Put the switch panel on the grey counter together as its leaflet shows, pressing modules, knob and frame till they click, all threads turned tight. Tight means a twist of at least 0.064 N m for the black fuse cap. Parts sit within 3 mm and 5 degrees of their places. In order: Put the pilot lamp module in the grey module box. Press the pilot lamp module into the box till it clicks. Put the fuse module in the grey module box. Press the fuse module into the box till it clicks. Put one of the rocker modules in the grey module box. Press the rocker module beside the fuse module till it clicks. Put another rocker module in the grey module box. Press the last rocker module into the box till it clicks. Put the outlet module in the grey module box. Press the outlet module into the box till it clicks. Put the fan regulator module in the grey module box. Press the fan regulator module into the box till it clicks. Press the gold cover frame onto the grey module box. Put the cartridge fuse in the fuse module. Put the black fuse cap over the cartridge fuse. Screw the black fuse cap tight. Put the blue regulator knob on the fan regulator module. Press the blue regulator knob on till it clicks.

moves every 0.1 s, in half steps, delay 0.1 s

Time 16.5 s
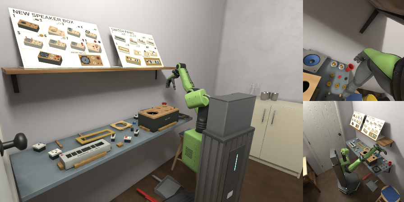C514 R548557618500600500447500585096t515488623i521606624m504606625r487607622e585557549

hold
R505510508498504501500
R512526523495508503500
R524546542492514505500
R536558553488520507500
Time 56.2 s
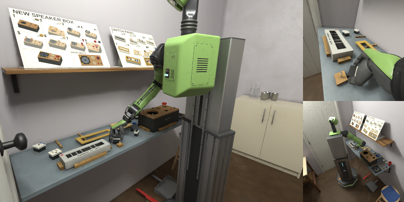C514 R448620477500594465400500499018t514523624i516570625m506544566r490541559e517534536

Rm500500497r500501498
R502496502
R502484502e500482500
R500468500t503521494i503478493m500501499r500501499e504468498
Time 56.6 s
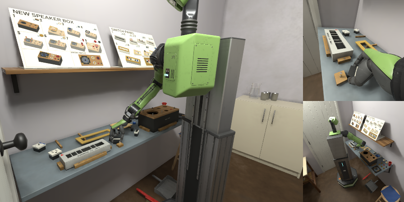C514 R449619477501594465400500499019t515523624i515570625m506544563r490542556e517532537

R502454500t501513497i502486497e498452502
R502444500t501511498i502488498e489442507
R500444500i501488498e489442507
R500452500i501488497e494450505
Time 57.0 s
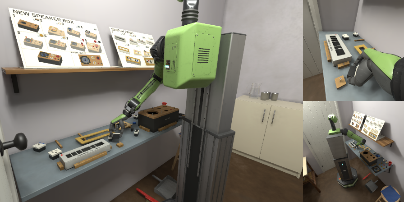C514 R449609477501594465400501499020t515522624i516570625m506545562r490543556e516524537

R502456500e500456500
R502454500e500454500
R502454500e498454502
R500456500e502458500
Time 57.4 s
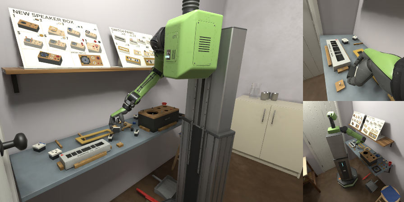C514 R449598477501594465400501499021t515522624i516570625m506545562r490543556e516511537

R500466500e511468493
R502482500e509484493
hold
hold
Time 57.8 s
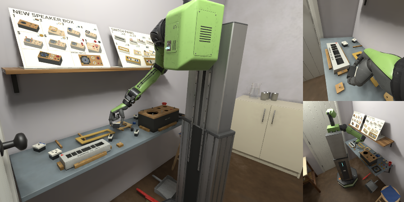C514 R449593477501594465400500499021t515522624i516570625m506545562r490543556e518507536

R498500500
hold
hold
B500500495
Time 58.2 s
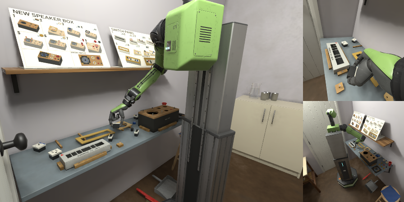C514 R449593477501594465400500499021t515522624i516570625m506545562r490543556e517507536

B500500481
B500500462
B500500449
B500500445
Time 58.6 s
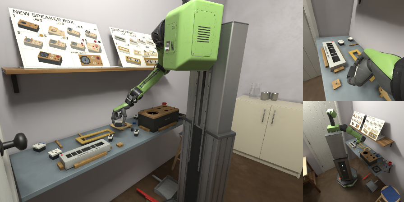C514 R453593487497594465400500508021t515522624i516570625m506545562r490543556e527507539

B500500449
R500500500 B500500462
B500500481
hold
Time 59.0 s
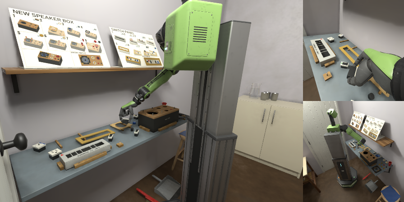C514 R460594497493594465402500520021t515522624i516570625m506545562r490543556e539507540

R499498498t500513497
R499498498
hold
hold
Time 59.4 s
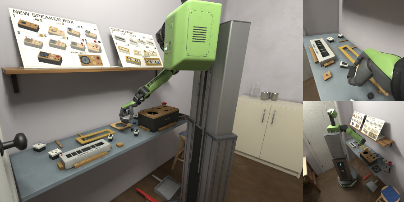C514 R460593497493594465402500520020t514522624i516570625m506545562r490543556e540507540

R503502497503494501500
R508506493507486504500
R512508492512478507500
R512508490514474510500
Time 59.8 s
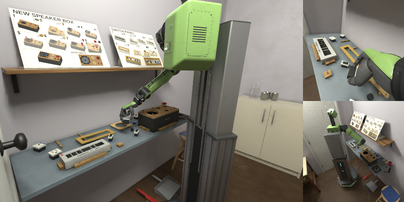C514 R461594496493595468401497513020t514522624i516570625m506545562r490543556e541507540

R512508490516472512500
R512508490516472512500
R512508490514472512500
R512508492517472514500
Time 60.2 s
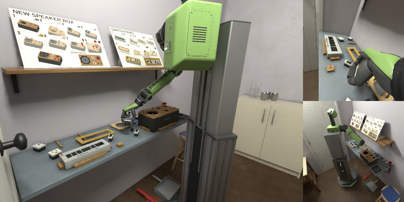C514 R464596494490597479401487488020t514522624i516570625m506545562r490543556e544510537

R512508490517472514500
R510506491517474514500
R510506491517474514500
R508506493517474516500
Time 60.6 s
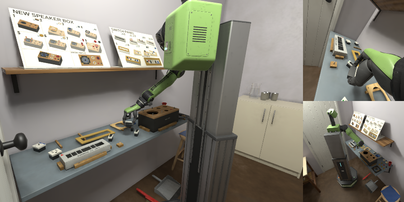C514 R466598493484598488407481469020t514522624i516570625m506545562r490543556e547511535

R508506493517476516500
R508504491515476516500
R508502491518476517500
R506502492518476517500
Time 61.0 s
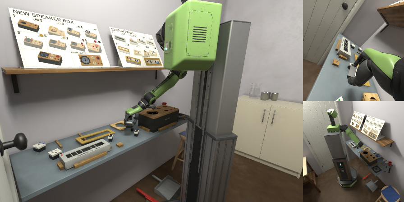C514 R467599492473596497417475450020t514522624i516570625m506545562r490543556e550513532

R506502492518478517500
R506502492518478517500
R504502493519480519500
R504500493519480519500
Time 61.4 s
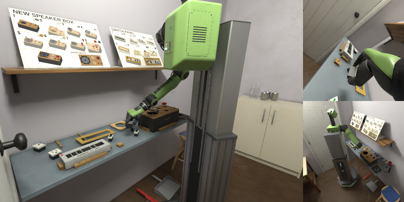C514 R468599490458591505432473431020t514522624i516570625m506545562r490543556e554515529

R503498491520480519500
R504498493520480519500t502512498
R504498493519482521500
R504498493521482521500
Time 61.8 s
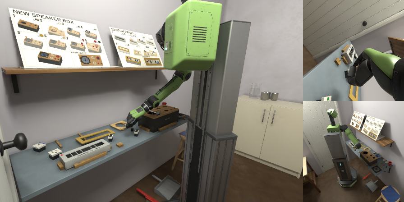C514 R468599489444582511447475419020t514522624i516570625m506545562r490543556e557517526

R502496493521482521500
R502496493521484521500
R501496491521484521500
R501494491522484523500
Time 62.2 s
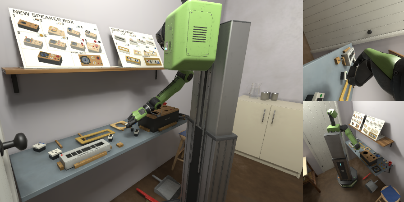C514 R468598487430570516462482409020t514522624i516570625m506545562r490543556e560518523

R504492493522486523500
R504492493522486523500
R502492493522488523500
R502492493521488521500
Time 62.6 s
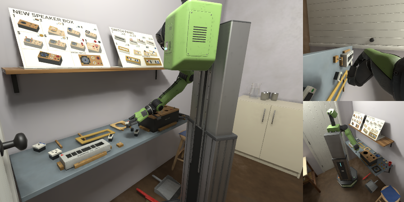C514 R468595486417553518474492404020t514522624i516570625m506545562r490543556e562519519

R502492493518490517500
R503494495515494514500
R501496498509496508500
hold
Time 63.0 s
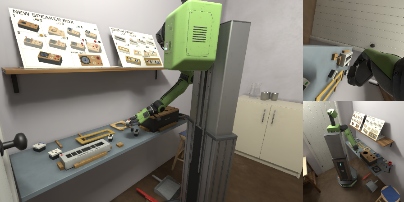C514 R468594485411543518480500402020t514522624i516570625m506545562r490543556e564520517

R500500500
hold
R501500498
R508496491500500506500
R514492485501500510500
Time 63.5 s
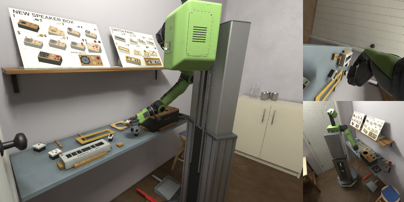C514 R468593484411542518480500402020t514522624i516570625m506545562r490543556e565520516

R513494488500500506500
hold
hold
hold
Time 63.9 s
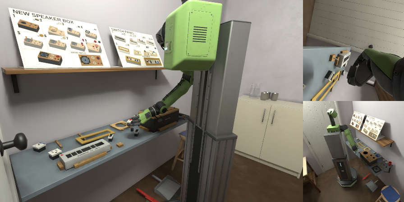C514 R470592482409538519480499402020t514522624i516570625m506545562r490543556e566520514

hold
hold
R500508500e500508500
R500522500e500522500
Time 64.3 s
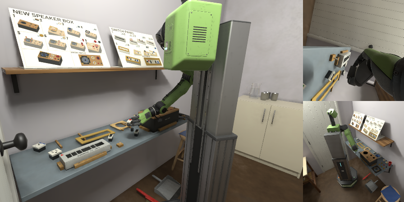C514 R470592482409538518480499402020t514522624i516570625m506545562r490543556e566521515

R500536500e499536498
R499546498e500546494
R499556498e501554489
R499554498e500550492
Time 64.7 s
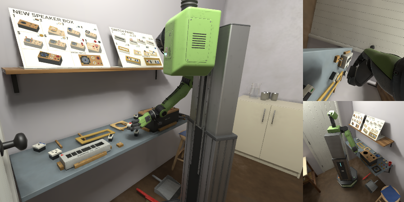C514 R470601483410538519479499402020t514522624i516570625m506545562r490543556e566530514

R499548498e501546496
R499544498e499544498
R499546498e501544498
R501548498e501546498
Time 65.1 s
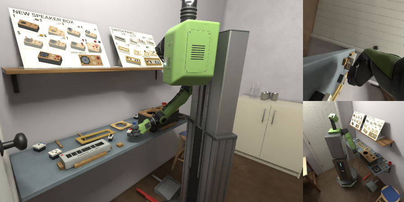C514 R470610483410538519479499402020t514522624i516570625m506545562r490543556e566538514

R501544498e500544500
R499536498e500538506
R499522498e500526508
hold
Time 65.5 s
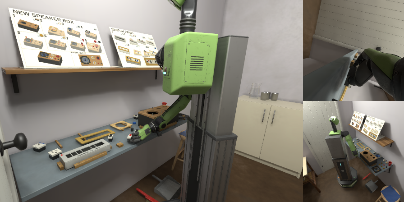C514 R470620482409538519480499402020t514522624i516570625m506545562r490543556e566549515

hold
hold
hold
Rt500510498i501490498
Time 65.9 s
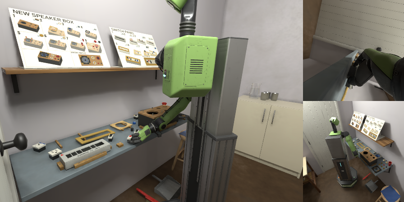C514 R470621482409538518480499402020t514522624i516570625m506545562r490543556e566548515

Rt500504499i500496499
Rt500499500i500501500
Rt500498500i500502500
Rt500497500i500503500
Rt500496500i500504500
Rt501490500i500510500m500499504r500498504
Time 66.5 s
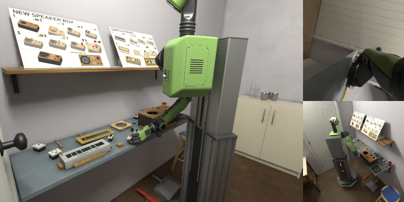C514 R470621482409538518480499402024t514519624i515572625m506545562r490543556e566548515

Ri500510500m500499506r500499505
Rm500500506r500499505
Rm500500506r500499506
Rm500500505
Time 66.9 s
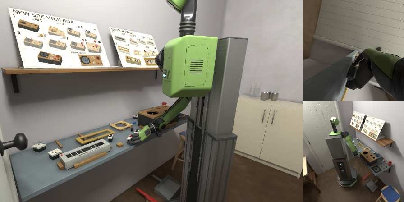C514 R470621482409538518480499402039t515510624i515583625m506544569r490541561e566548515

Ri500501500m500500504r500499504
hold
hold
hold
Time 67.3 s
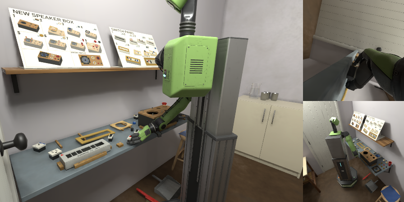C514 R470621482409538518480499402040t515509624i515584625m506544574r490540566e566548515

R500498500
R500490500e499490498
R500476500e499476498
R500462500e499462502
R500450500e498454507
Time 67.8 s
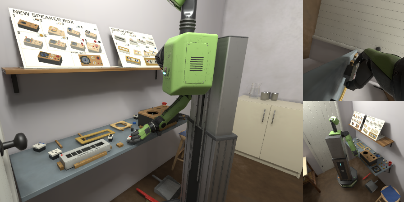C514 R470616482409538518480499402040t515509624i515584625m506544574r490540566e566544515

R501446502e498450507
R501450502e499452504
R501452502e501456502
R500454500e500456500
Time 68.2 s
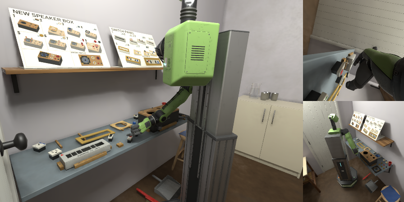C514 R470605482409539517481499402040t515509624i515584625m506544574r490540566e566533516

R500454500e500456500
R498452501e500456500
R499452502e499456502
R501456502e500456500
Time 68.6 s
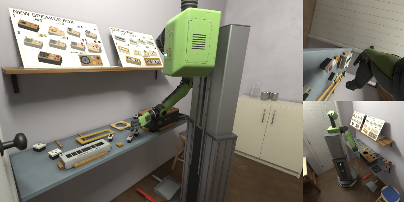C514 R470596482409539517481499402040t515509624i515584625m506544574r490540566e566525516

R501464502e502462493
R500476500e501474491
hold
hold
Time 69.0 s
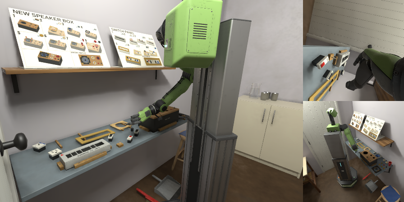C514 R470589482409538518480499402040t515509624i515584625m506544574r490540566e566517515

hold
Rt500499500i500502501m500500502
Rt500494501i502508501m499502516
Rt500486500i505515500m499516537
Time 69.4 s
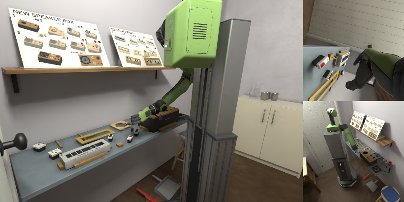C514 R470590482409538518480499402044t515507625i516588626m506544579r490540566e566517515

Rt500482499i506516499m500547546
Rt500486498i506510499m501551532
Ri504506499m501541512
Rm501522500
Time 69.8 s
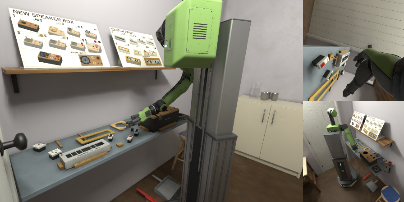C514 R470590482409538518480499402093t515490623i523603625m506591626r490540566e566517515

hold
Rm500504499
R498500501499502496500t500513501i500489501m500491500
R496500501495504491500t500517501i500488501m500487500
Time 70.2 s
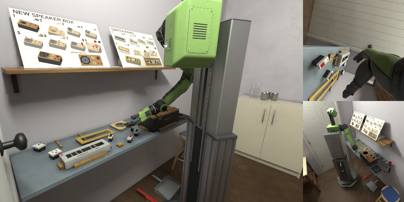C514 R470590482410539518480499402096t515489623i524605625m506606625r490540566e566517515

R494502502490506482500t500515501i500487500m500488500
R490502503487508477500t500511500i500489500m500488500
R490502503485510473500t500503500i500495500m500493500
R493502504485512471500t501514499i500495500m500495500r500500499
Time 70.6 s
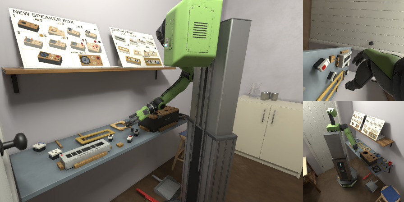C514 R469591483417552520474495404065t515508624i524587625m506588625r490540566e565516517

R495500504485512471500t500502500m500497500r501500500
R495498504487514473500t500508500i500495500m500495500r500500499
R495496506488516474500t500496500i500498500m500497500r500500501
R497494505489518476500
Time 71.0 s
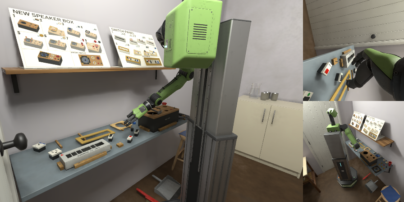C514 R468591484432571521463492408053t515515624i524583625m506583625r490540565e561514523

R499494504489520476500
R499490504489522476500
R500488506490522476500
R502488508491522478500
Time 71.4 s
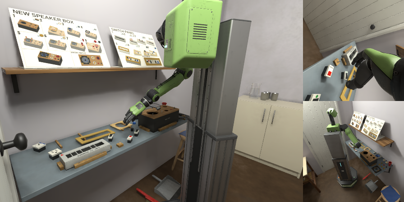C514 R469590485450584523448492415057t515511624i524583625m506583625r490540567e558512527

R502488508492524480500
R504486507492526480500
R504482505492526481500
R504482507493526483500
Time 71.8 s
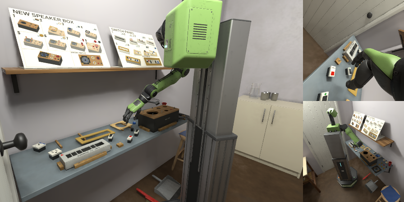C514 R470587487471593524431497428057t515511624i524583625m506583625r490540567e553509532

R504480507495528483500
R506480506495528485500
R506478506495530485500
R509478508496530487500
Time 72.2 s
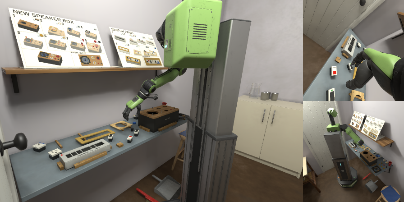C514 R472583489486596525419503442057t515511624i524583625m506583625r490540567e550507535

R507478508496528489500
R506482506498522492500
R504488505499514496500
R502494501501506498500
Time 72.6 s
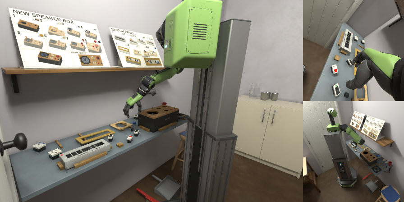C514 R474579490498597524410509458057t515511624i524583625m506583625r490540567e546504538

hold
hold
hold
B500500498
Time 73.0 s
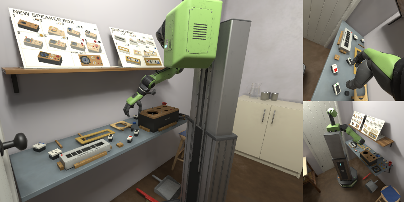C514 R474579490499597524409509460057t515511624i524583625m506583625r490540567e546505539

B500500491
B500500481
R500500500 B500500471
R501500502 B500500462
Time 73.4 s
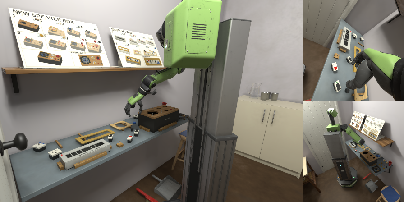C514 R477579494500597524407509464057t515511624i524583625m506583625r490540567e551505539

B500500453
B500500445
B500500439
B500500433
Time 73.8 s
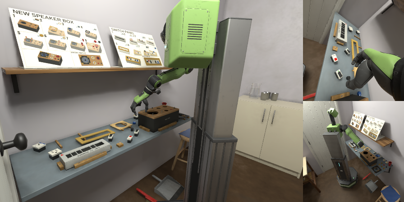C514 R486579503504597524403509477057t515511624i524583625m506583625r490540567e563504538

B500500428
B500500424
B500500420
B500500419
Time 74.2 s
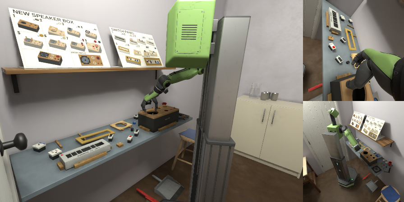C514 R503579515509597523400509499057t515511624i524583625m506583625r490540567e585504532

B500500419
B500500419
B500500422
B500500425
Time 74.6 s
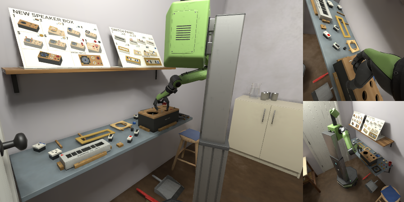C514 R528579524515597519404509526057t515511624i524583625m506583625r490540567e613504517

B500500430
B500500435
B500500441
B500500449
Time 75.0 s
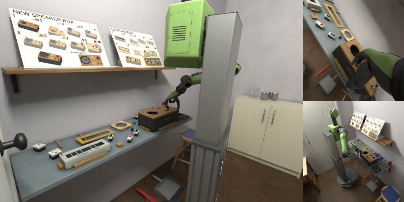C514 R546579527518597516411509544057t515511624i524583625m506583625r490540567e629504502

B500500457
B500500466
B500500475
B500500485
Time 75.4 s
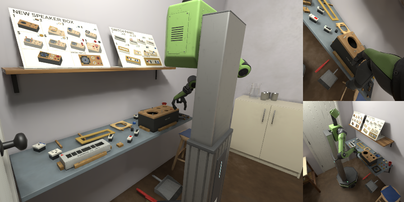C514 R556579526520597514416509554057t515511624i524583625m506583625r490540567e636504493

R498500499 B499500494
B491500500
B477500501
B462500501
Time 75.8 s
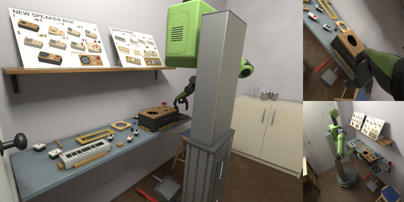C514 R560579524520597513417510555057t515511624i524583625m506583625r490540567e639504489

B451500501
B444500501
B443500500
B445500500
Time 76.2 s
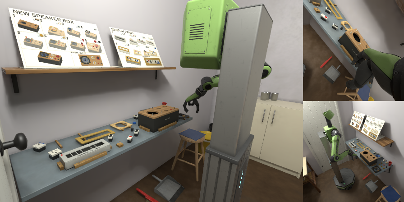C514 R577579507520597514417509555057t515511624i524583625m506583625r490540567e656504473

B452500500
B463500500
B477500500
B491500501
